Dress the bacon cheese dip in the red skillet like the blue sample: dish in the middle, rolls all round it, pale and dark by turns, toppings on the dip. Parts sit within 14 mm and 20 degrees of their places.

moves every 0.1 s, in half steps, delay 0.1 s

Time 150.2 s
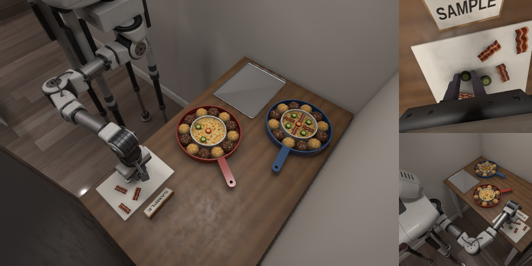C557 R443704334500600500437500423026e374654392

R512446507
R527436514
R550442527
R571462539
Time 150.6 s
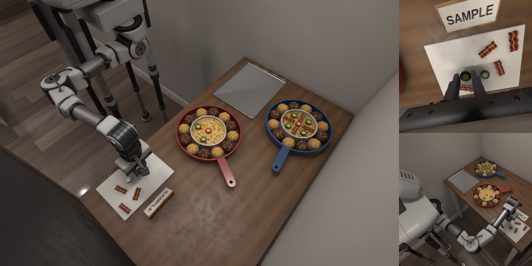C557 R446695335500600500437500423026e376649392

R587482546
R592494550
R597500551e552498473
R595502552e557502472
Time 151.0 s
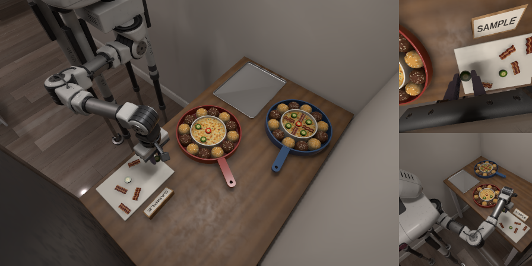C557 R462689344500600500437500423026e384645387

R598500552
R597500551
R595502552
R595504552
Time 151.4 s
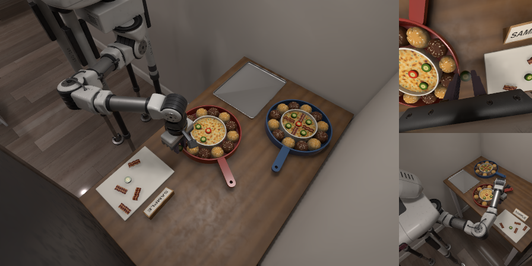C557 R482689355500600500437500423026e397644382

R598506552
R597510551501500498500
R592514550
R585516547
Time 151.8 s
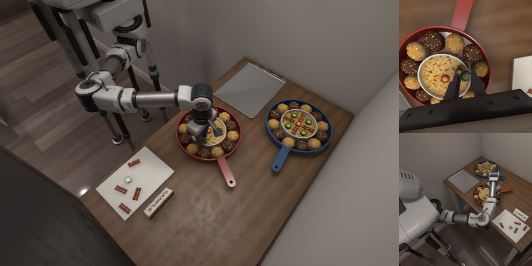C557 R502691366499600500437500423026e414643378

R566512536
R543508522
R520504510
hold
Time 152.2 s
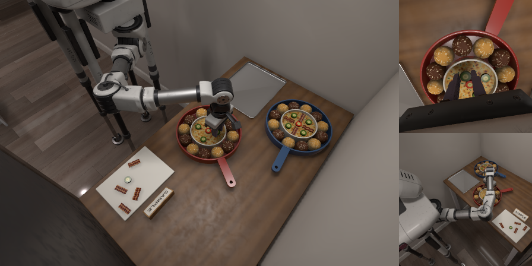C557 R516693374499600500437500423026e427643377

hold
hold
hold
R498510499
R498522499
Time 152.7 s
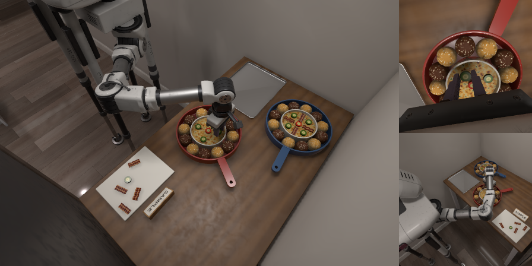C557 R517693374500600500437500423026e427643377

R500528500
R500526500500500500505
R500516500
hold
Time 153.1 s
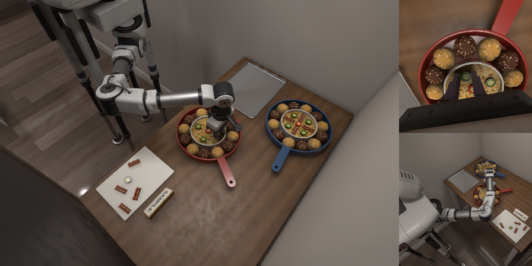C557 R517698374500600500437500423026e427645377

hold
hold
hold
R500486500
R497470498500502500507
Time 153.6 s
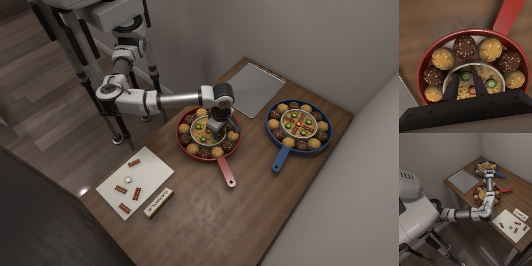C557 R517699374500600500437500423031e427646377

R484458491498508499500e486486502
R466458482500516500500
R441470469500524500500
R419482458500530500500
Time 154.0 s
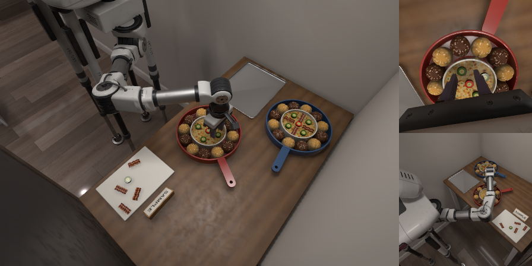C557 R513692373500600500432500426038e424643377

R407492452500532500500
R403498449500532500500
R405500450500532500500
R405500450500534500500
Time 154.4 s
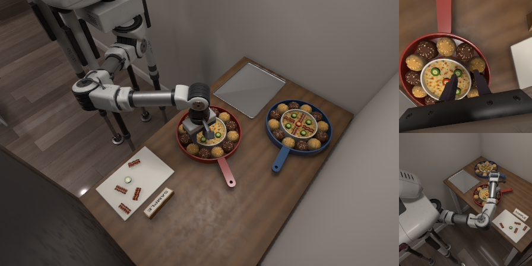C557 R495689363500600500418500443038e407642379

R405500450500534500500
R403500449502532501500
R403500449502532501500
R405502450500532500500e441508526
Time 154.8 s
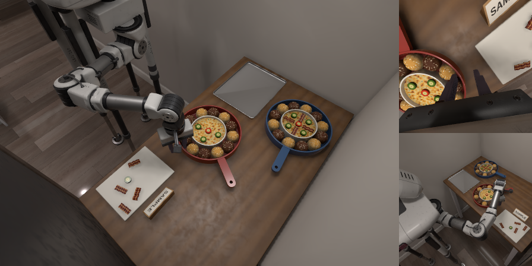C557 R476689352500600500407500464038e392642384

R405502450500534500500e447510526
R405504450500534500500
R405510450499532502500
R406516449499532502500
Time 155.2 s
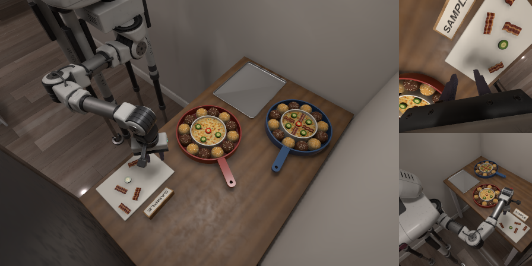C557 R456690342501600500401501488038e380643390

R409522451500532500500
R416522456500530500500
R438518467500522500500
R459512478499512502500
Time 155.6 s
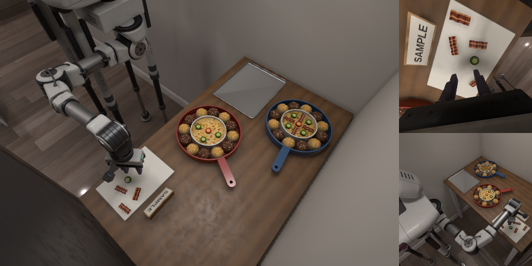C557 R437694332500600500401500510038e373645394

R480506490499506502500
hold
hold
hold
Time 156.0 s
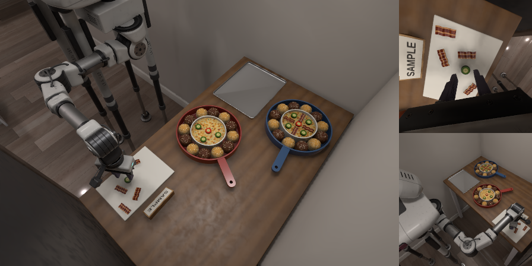C557 R431695329500600500401500517038e371646395

hold
R502508501
R502518501
R499532502
R499540502
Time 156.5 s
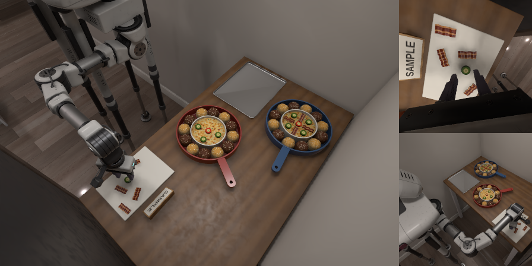C557 R432697329500600500401500516038e371647395

R500536500
R500524500
R500512500
hold
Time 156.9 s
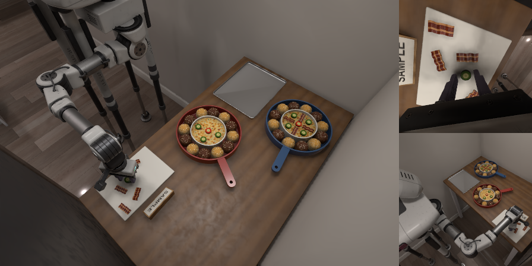C557 R432704330500600500401500516038e370650395

hold
R500500500500498500487
hold
hold
hold
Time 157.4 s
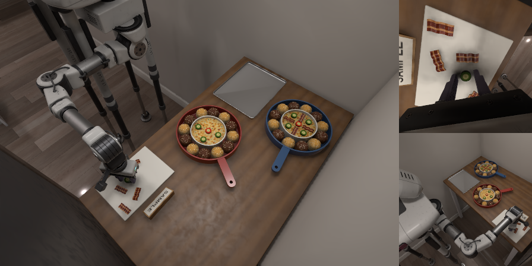C557 R432704330500600500401500516025e370650395

hold
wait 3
R500484500
R503464502
R513444509500502500500
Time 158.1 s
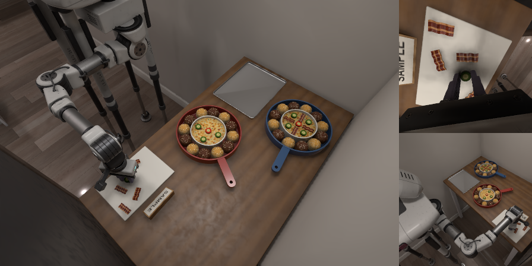C557 R432702329500600500401500516025e370650396

R527434520
R550444537500502500500
R568464552500502500500e516482492
R583484563501502498500e519494487
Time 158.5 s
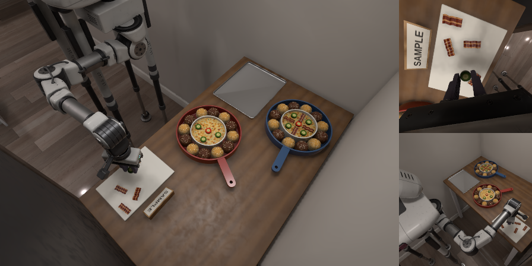C557 R439691335500600500401500517025e372643395

R589494565501504498500e525496483
R592500567
R592502567500502500500
R591502569500502500500
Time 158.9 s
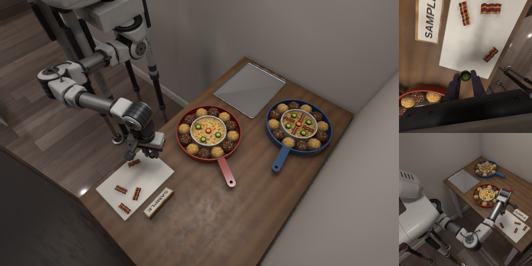C557 R457689349500600500402500519025e377642392

R589500568
R592500567501502498500
R592500567501504498500
R592502567
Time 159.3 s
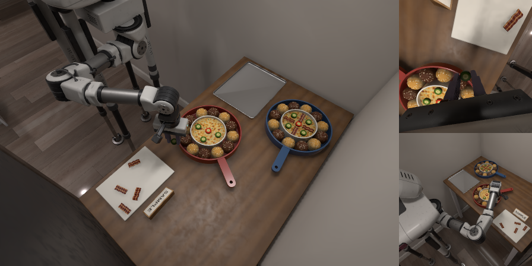C557 R476689363500600500402500521025e388639387

R590502566500502500500e573494474
R589506568500502500500e578500475
R589510568501504498500e583500479
R589514565
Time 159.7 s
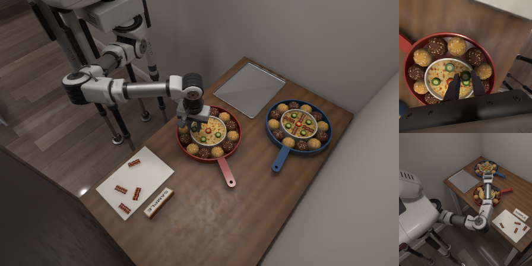C557 R495690377500600500403500523025e403637381

R584514561501502498500
R565512547
R542508531
R519504514
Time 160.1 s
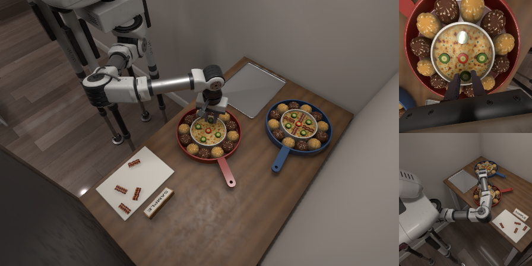C557 R510693388500600500403500524025e419637379

hold
hold
hold
hold
R498512499
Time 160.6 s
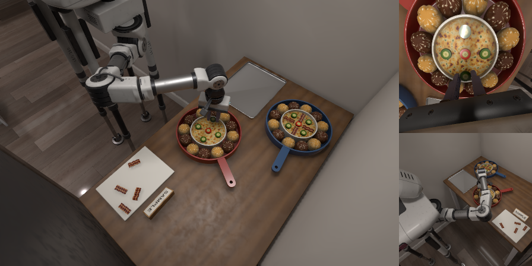C557 R512693390500600500403500524025e422637379

R498522499
R500528497500502500500
R501526498500502500505
R500516500
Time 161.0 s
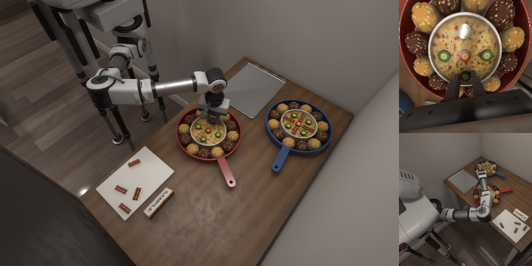C557 R512698389500600500403500525025e422639378

R500506500
hold
hold
hold
R500484500
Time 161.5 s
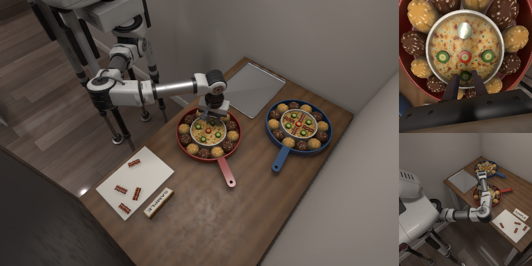C557 R512699389500600500403500525030e422639378

R496468499
R481458491500508500500
R461458479500516500500
R434470464500522500500
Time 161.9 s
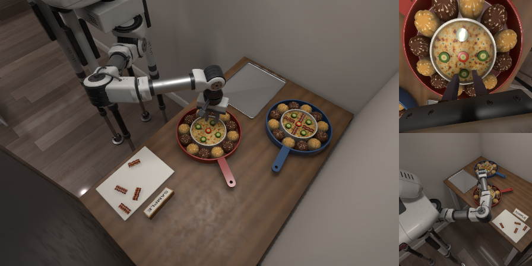C557 R509693388500600500404500528030e420636379

R414484452500526500500
R403494446500528500500e406502520
R401498445500528500500e408506524
R401500445500528500500e410508528
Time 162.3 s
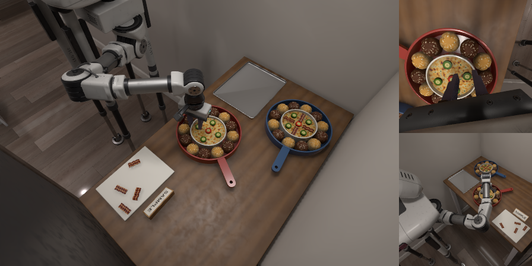C557 R489689377501600500412501548030e399635383

R398502446500528503500e415508532
R398500446500530503500
R401500445500530500500
R401502445500528500500
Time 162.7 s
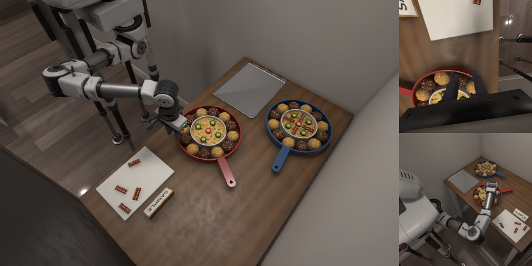C557 R471689367500600500423500563030e386636388

R401504445500528500500
R401510445499528502500
R403514446499528502500
R406520449500528500500
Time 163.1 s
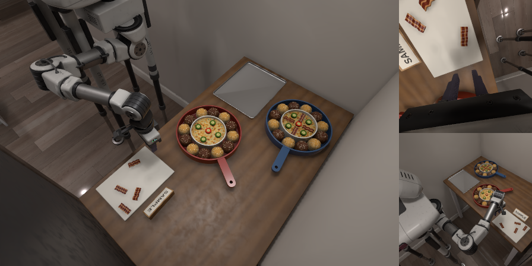C557 R450691355500600500437500578030e372637397

R412522451500526500500
R431520462500520500500
R456514475499512502500
R479506487499506502500
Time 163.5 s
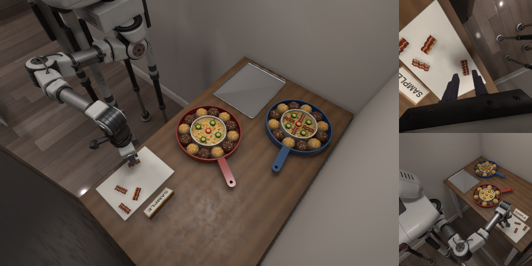C557 R434695346501600500451500587030e364640403

R494502495
R500500500
hold
hold
